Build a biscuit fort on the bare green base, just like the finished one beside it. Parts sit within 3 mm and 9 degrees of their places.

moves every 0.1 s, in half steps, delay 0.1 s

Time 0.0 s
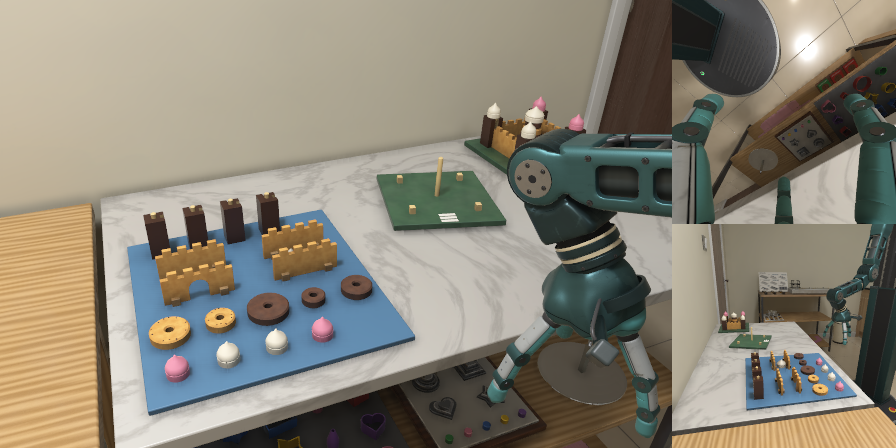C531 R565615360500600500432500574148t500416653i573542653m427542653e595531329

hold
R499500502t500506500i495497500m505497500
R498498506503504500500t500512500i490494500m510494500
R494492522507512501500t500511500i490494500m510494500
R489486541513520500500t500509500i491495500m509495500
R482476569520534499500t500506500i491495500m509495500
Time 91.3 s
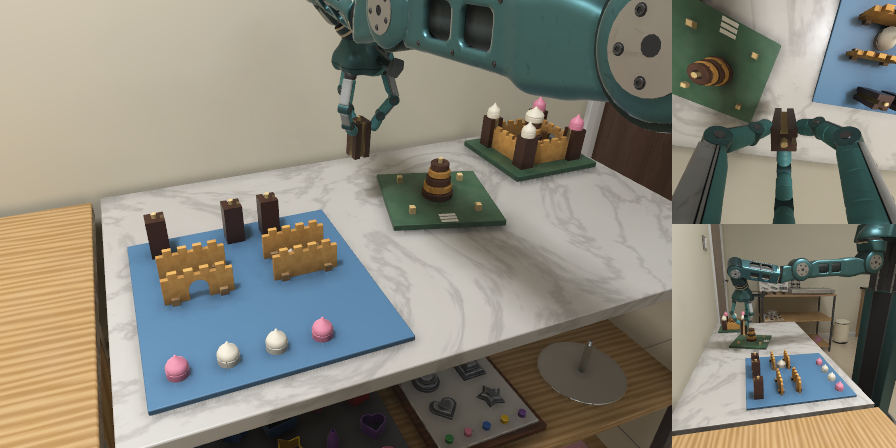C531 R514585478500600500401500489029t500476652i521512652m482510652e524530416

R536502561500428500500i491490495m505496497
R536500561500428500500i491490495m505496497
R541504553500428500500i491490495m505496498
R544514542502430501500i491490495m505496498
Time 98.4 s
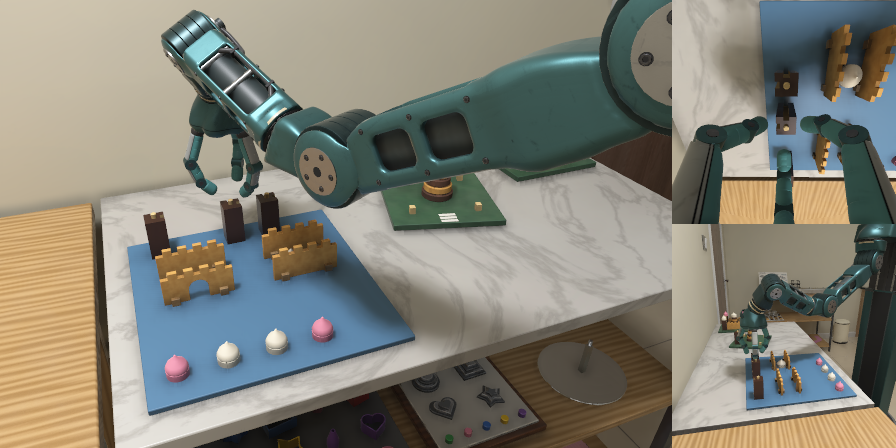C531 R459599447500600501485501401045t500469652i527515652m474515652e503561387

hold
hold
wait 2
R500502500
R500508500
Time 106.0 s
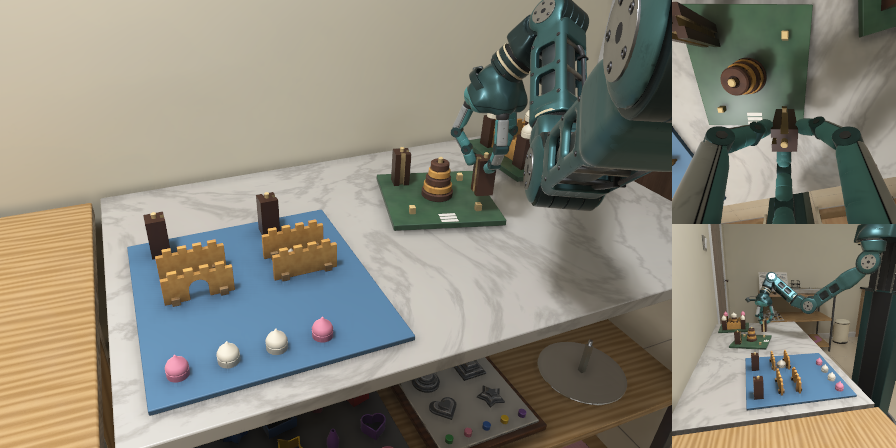C531 R565599468499600500591501458029t500477653i521512653m481511652e571573404

R500500500501500498500i490489495m506496498
Ri490489494m506496497
R498498499500500500500i490489494m506496497
Ri490489494m506496497
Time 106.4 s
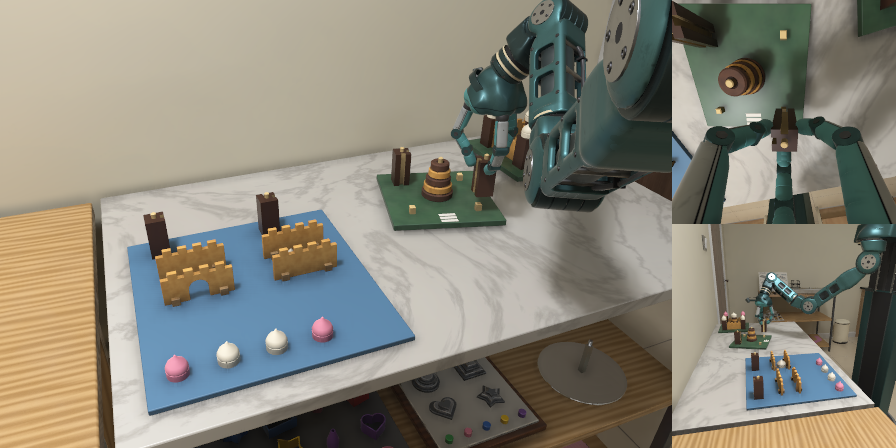C531 R565599468500600500591500458029t500477653i521512652m481511652e571573403

R500500500i490489495
Ri491489495
Ri491489495m505496498
R500502500t501510496i490489495
R498508499501502503500t501510496i491489495
R498518499502502504500t501510496i491489495
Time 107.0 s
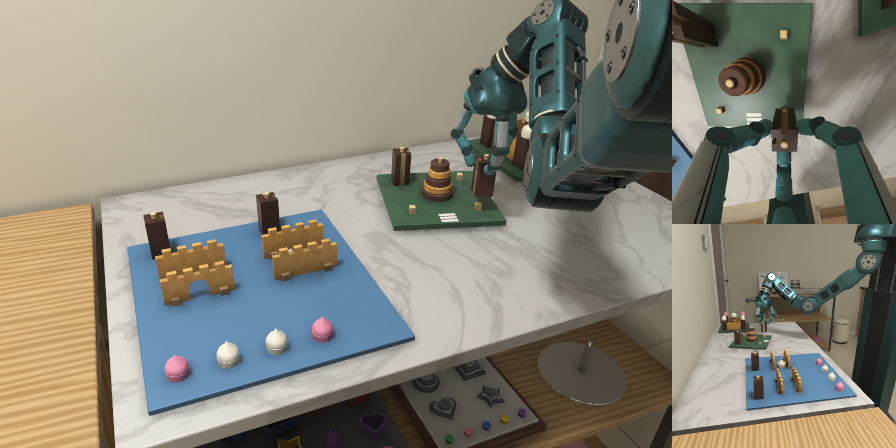C531 R565599468499600500591501458029t500477653i521512653m481511652e571574403

R500524500t501510496i491489495
R500524500t501510496i491489495
R500520500t501510496i491489495
R500516500t501510496i491489495
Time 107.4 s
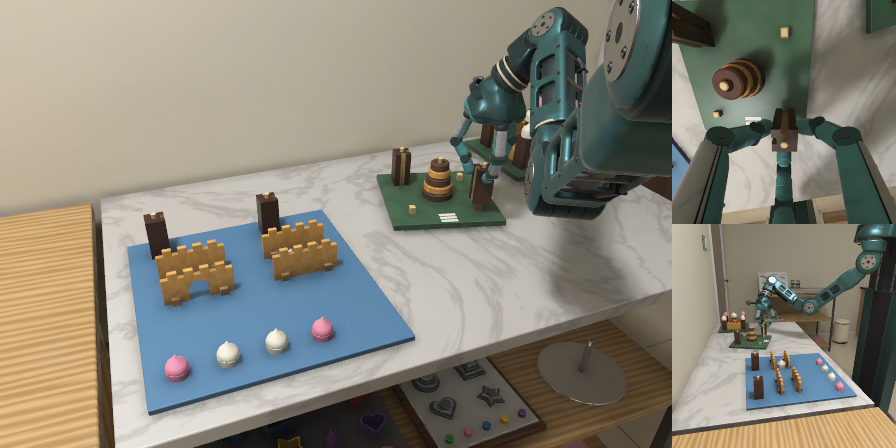C531 R565604468498600501590502457029t500477653i521512653m481511652e571576401

R500516500t501510496i491489495
R500514500t501510496i491489495
R500512500t501510496i491489495
Rt501510496i491489495
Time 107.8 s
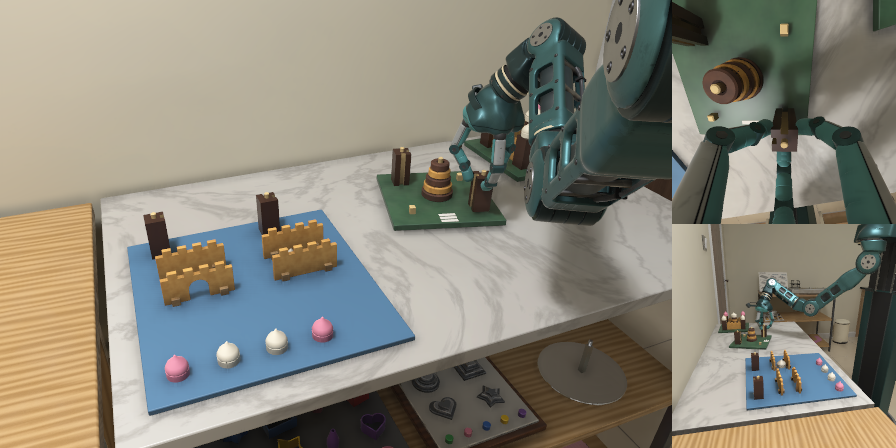C531 R565607468498600501590502457029t500477653i521512653m481511652e571577400

Rt501510496i491489495
R498500499t501510496i491489495
Rt501510496i491489495
Rt501510496i491489495
Rt501510496i491489495
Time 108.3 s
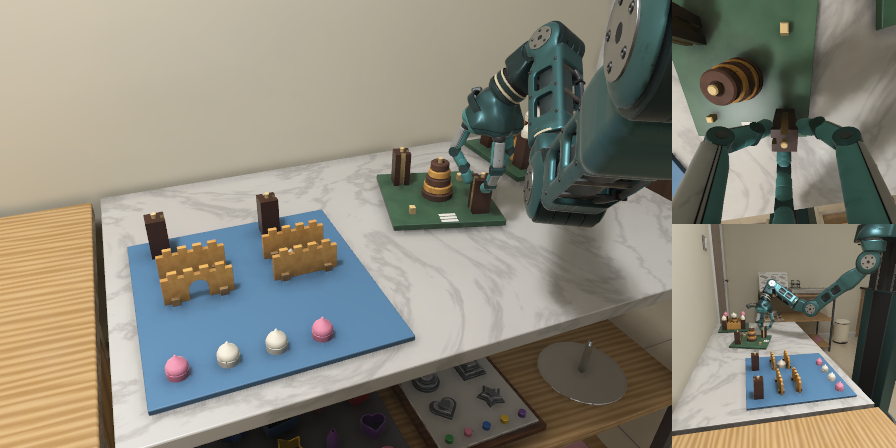C531 R565608468498600501590502457031t500476653i522513653m481511652e571577400

Rt501508497i493492496m504497498
Rt500503499i498497499m501499499
Rt500499500i501500500m499500500
Rt500499500m499501500
Rt500498500i501501500m498501500
Rt500498500i502501500m498501500
Rt500494500i505503500m495503500
Rm494503500
Ri502501499
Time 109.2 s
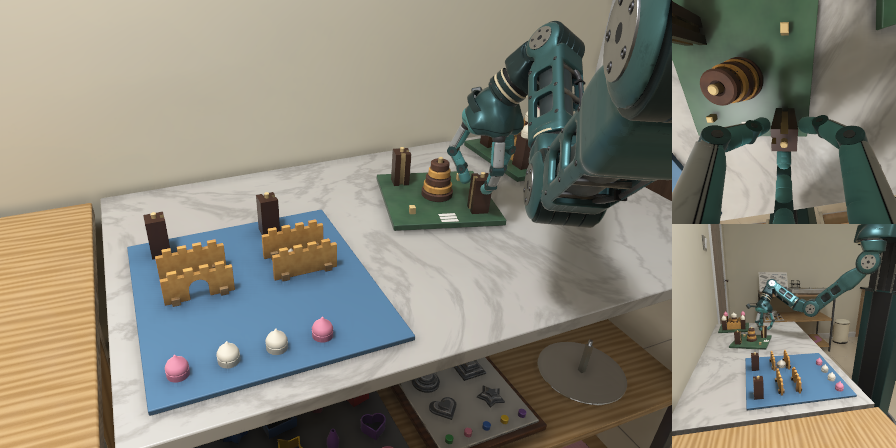C531 R565608468498600501590502457042t500470653i527515653m476514652e571577400

R500500500t500499499
Ri499500500
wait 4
R500494500
R500484500
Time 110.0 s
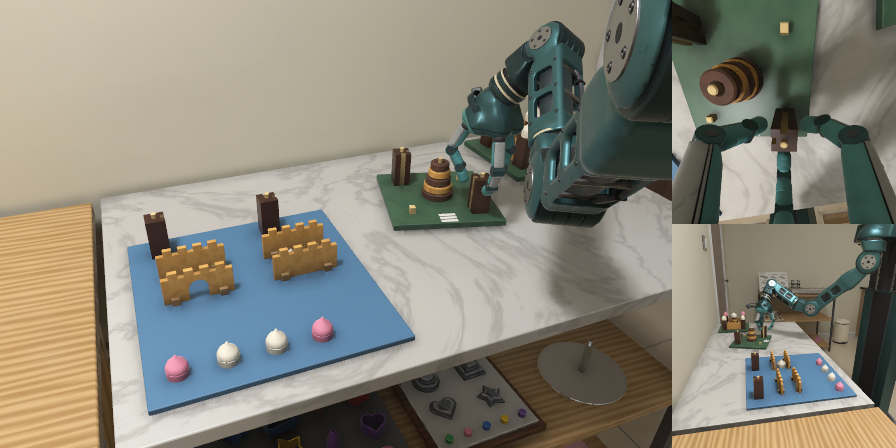C531 R565608468498600501590502457045t500469652i527515653m473515652e571577400

R500466500
R497454501
R491454503
R478464507
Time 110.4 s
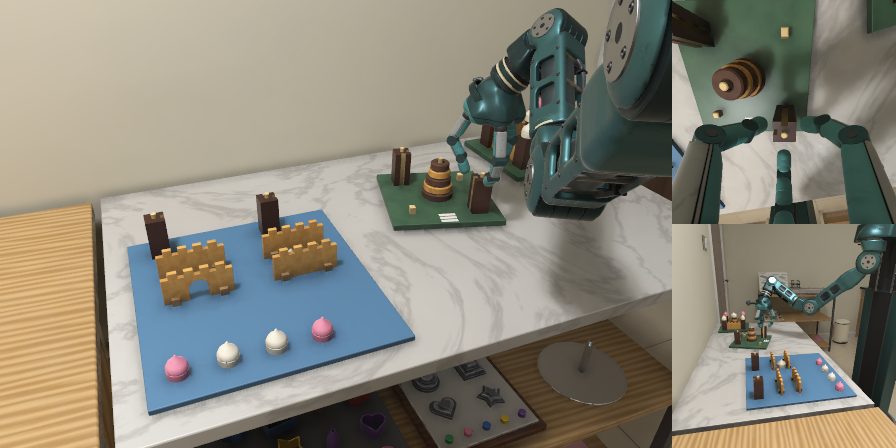C531 R565601468498600501590503457045t500469652i527515653m473515652e571574403

R454482510500498500500
R430492517500496500500
R404500519500494500500
R387500519500492500500
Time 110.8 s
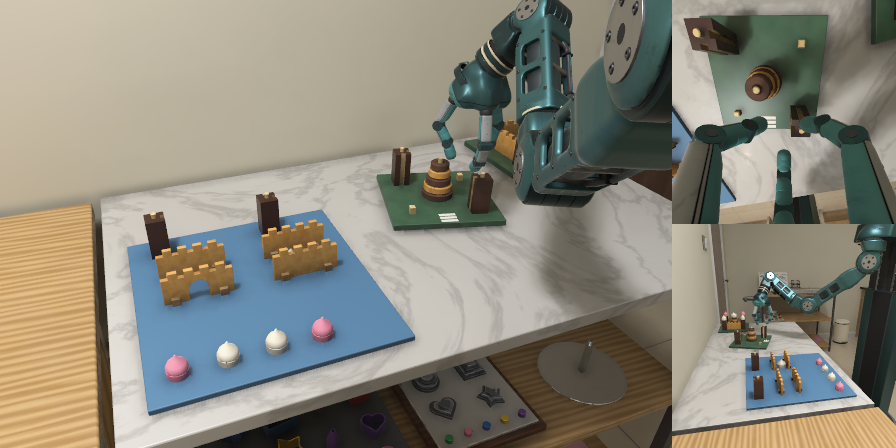C531 R554597471498600501591502459045t500469652i527515653m473515652e564572406

R376500514500492500500
R371498511500492500500
R371500503500492500500
R369498497501492498500
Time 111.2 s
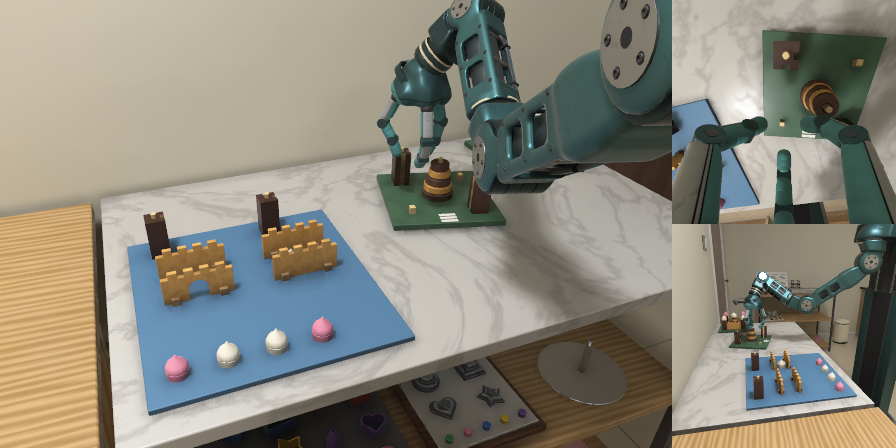C531 R529597473498600500593502464045t500469652i527515653m473515652e550568408

R369500489501492498500
R368500484500492500500
R368500477502492501500
R367500471502492501500
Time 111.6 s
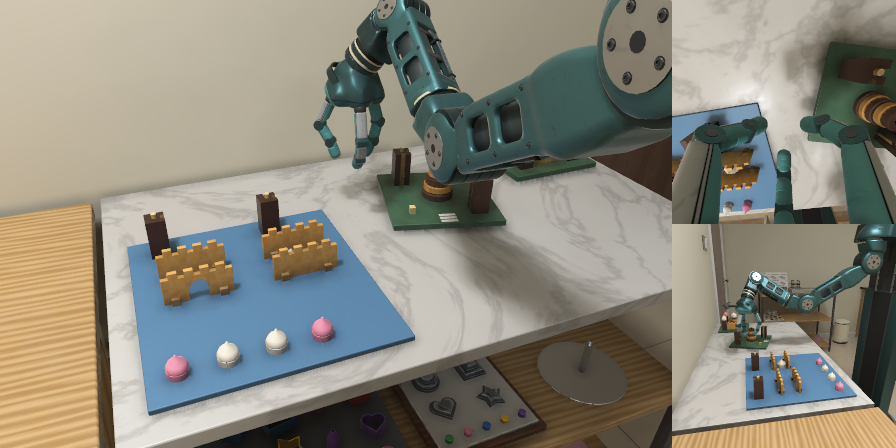C531 R502597471499600500595501470045t500469652i527515653m473515652e536564407

R367498464500492500500
R368498455500492500500
R368498448500492500500
R372500443500492500500
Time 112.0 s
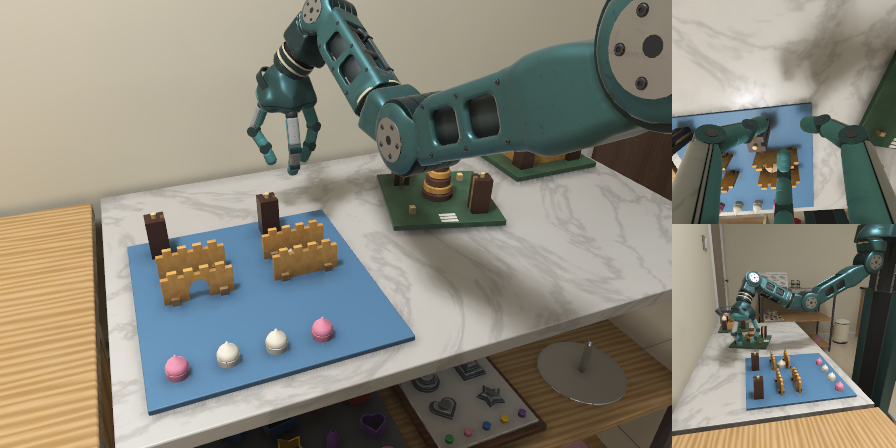C531 R474597463500600500597500475045t500469652i527515653m473515652e521560403

R372500436500492500500
R376500429502492501500
R381500425502494501500
R393498426500494500500
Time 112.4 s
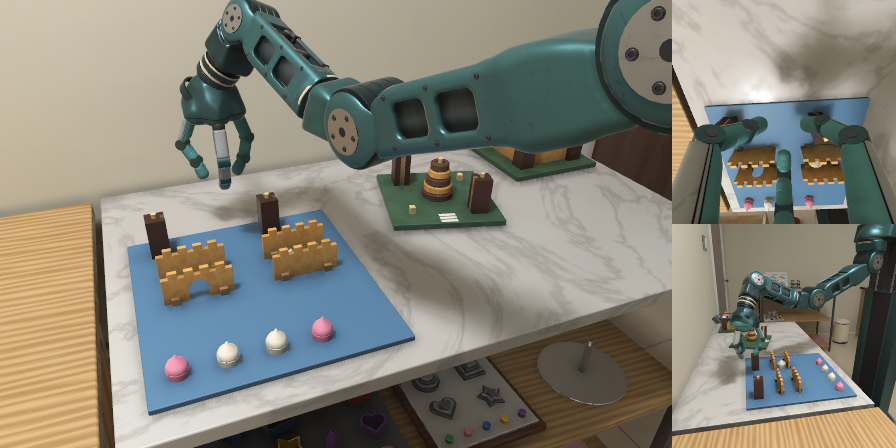C531 R452597451500600500598500480045t500469652i527515653m473515652e510555398

R413500435499494502500
R436502451
R463508472502498501500
R483510486
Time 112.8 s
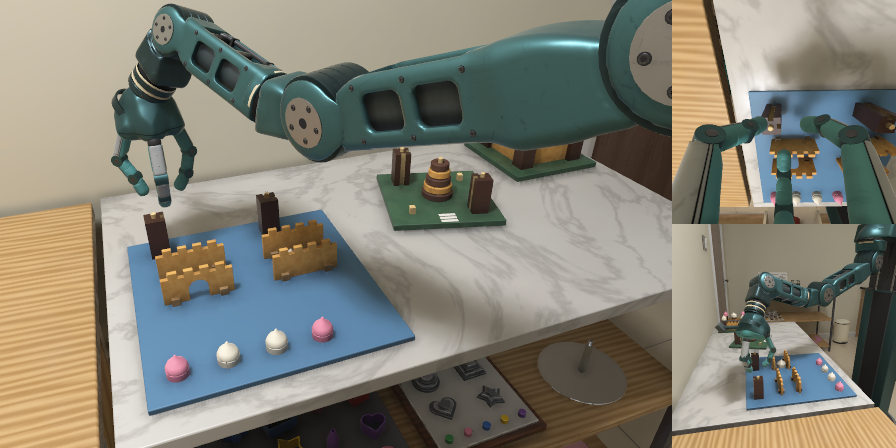C531 R432598437500600500599500483045t500469652i527515653m473515652e498549391

R495510494500498500500
R498504499
hold
hold
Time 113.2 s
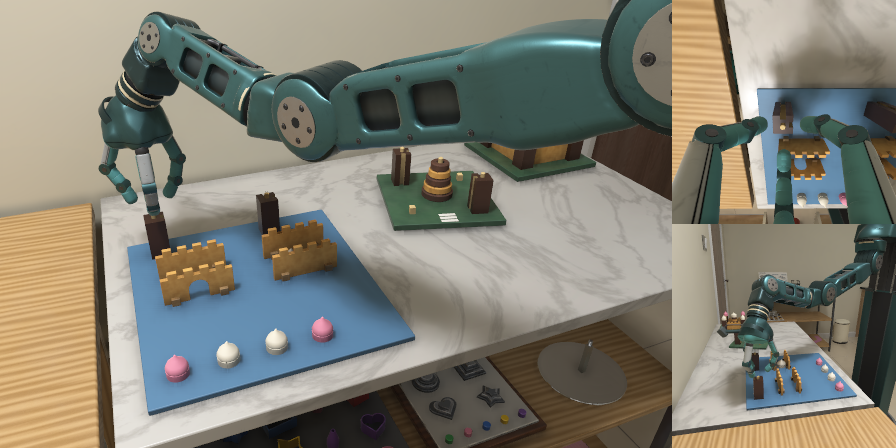C531 R431599436500600500599500485045t500469652i527515653m473515652e498549391

hold
R500504500
R498510499
R498520499
R498528499
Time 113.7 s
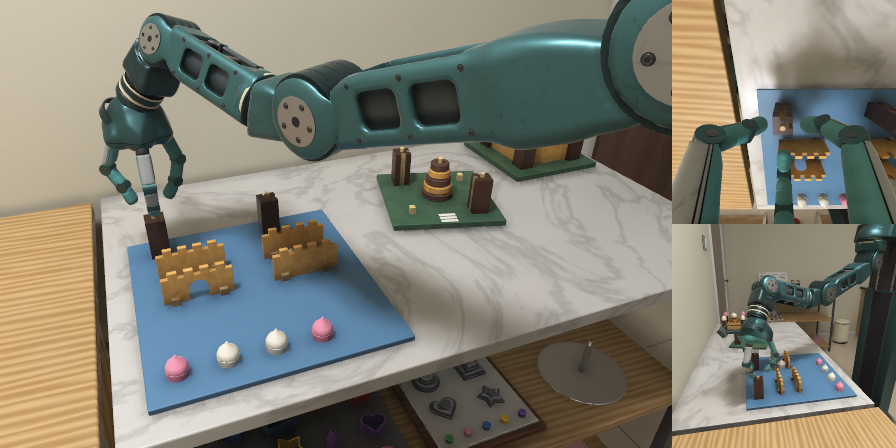C531 R431600436500600500599500484045t500469652i527515653m473515652e498549391

R500532500
R501530498
R500524500
R500518500
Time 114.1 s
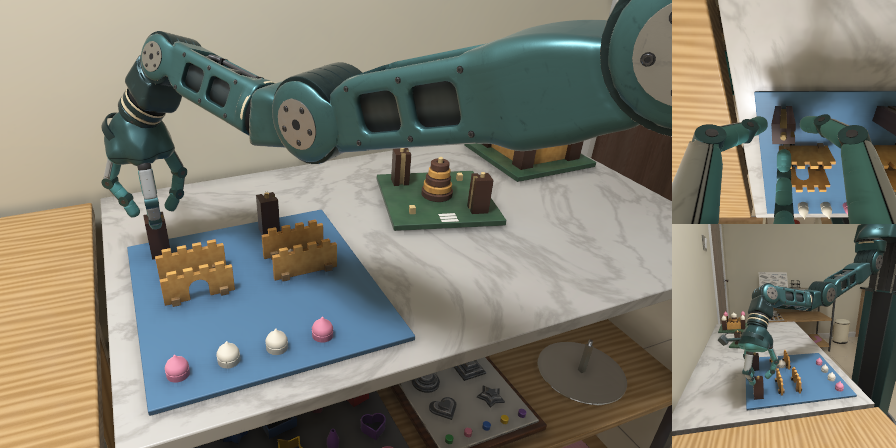C531 R431606436500600500599500485045t500469652i527515653m473515652e498550390

R500512500
R500510500
hold
hold
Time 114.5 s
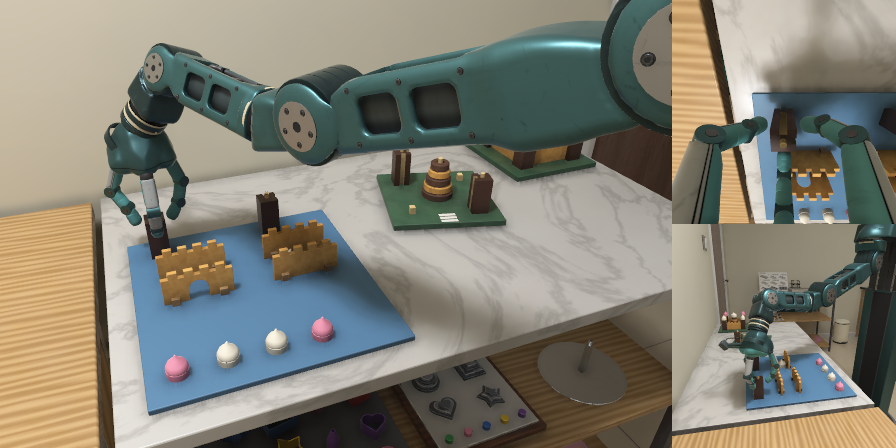C531 R430609436500600500599500484045t500469652i527515653m473515652e498550390

hold
Rt500502500i497498500m502499500
Rt500504500i495497500m504498500
Rt500504500
Rt500504500i495497500m504498500
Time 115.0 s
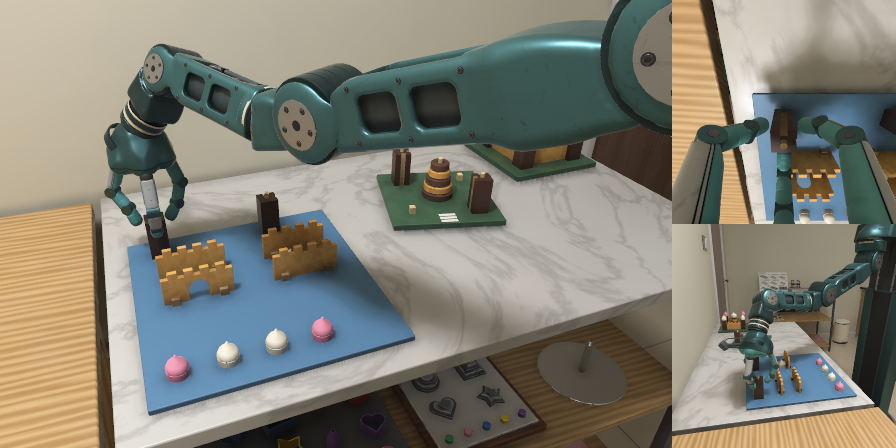C531 R430609436500600500599500485037t500472652i523513653m476514652e498550390

Rt500504500i495497500m504498500
Rt500502500i499500499m504498500
Rt500499500i500500499m504498500
Rt500503499i494497498m503498499
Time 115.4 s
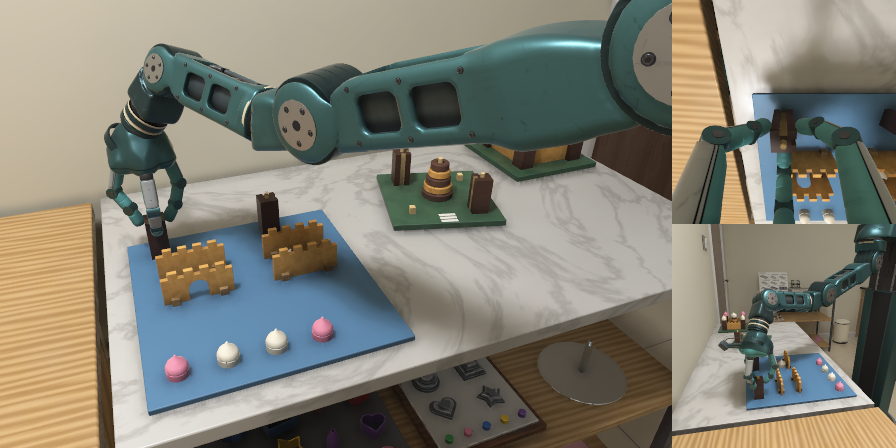C531 R430609436500600500599500485034t500473653i522513653m479512653e498550390

Rt500507498i489494496m506496497
hold
Ri492495497
R500494500i492495497
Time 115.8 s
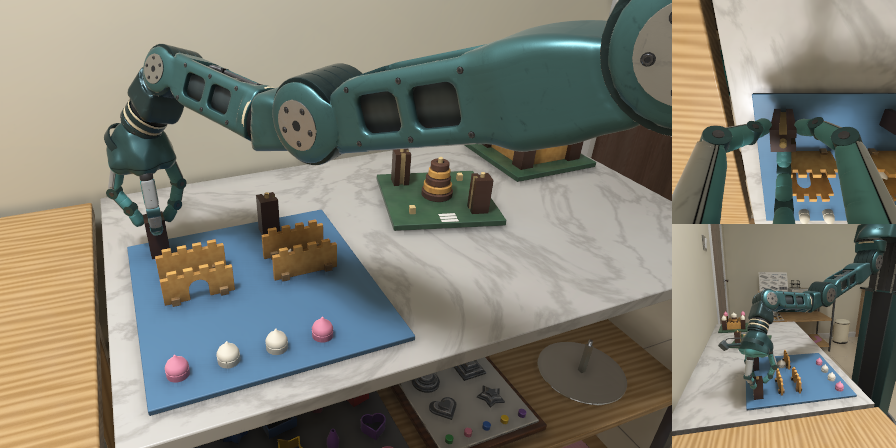C531 R430609436500600500599500485030t500474652i520512652m481511652e498550390

R502486501i492495497
R507468505i492494497
R515448513499502502500
R535428527499504502500
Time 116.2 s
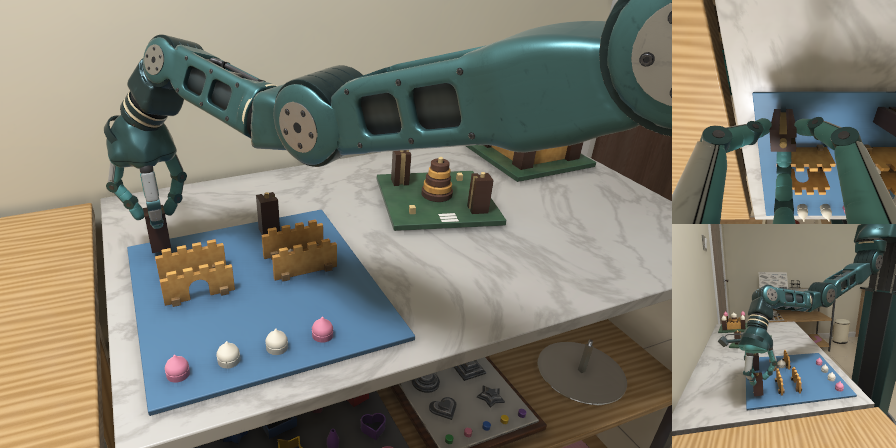C531 R432603437500600500599500484030t500474653i520512653m481511652e499550391

R559418541500504500500t500507497i491493496m505497497
R588428556500506500500t500508497i490493495m507496497
R607446564498508499500t500509496i489492494m508495496
R621470567498510499500i489492495m507495497
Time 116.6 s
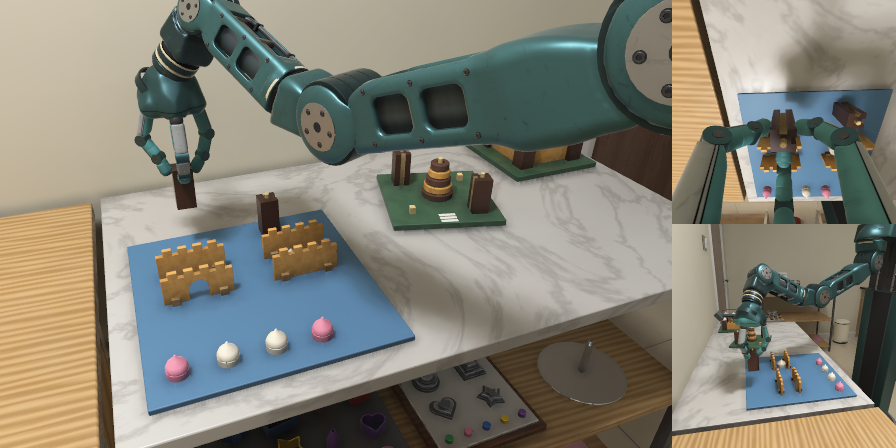C531 R448589447499600500598501480030t500475652i520511653m481511651e507553397

R625486565498510499500i489492495
R628498557499510497500i489492495
R628500550499510497500i489491495
R630500541500510500500i489491495
